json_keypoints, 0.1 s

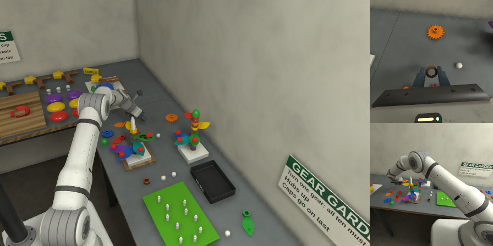R 600 582 86, 58 8 -81, 15 -99 1, 30. Base. Camera 65 -543 1037, 46 63 -62, 83 -56 4
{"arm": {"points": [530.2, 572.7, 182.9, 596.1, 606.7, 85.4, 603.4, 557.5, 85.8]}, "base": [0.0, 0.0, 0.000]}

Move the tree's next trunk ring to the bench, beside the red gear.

{"arm": {"points": [543.4, 587.2, 137.8, 611.6, 609.9, 41.1, 615.1, 589.5, 41.0]}, "base": [0.2, 0.0, 0.000]}
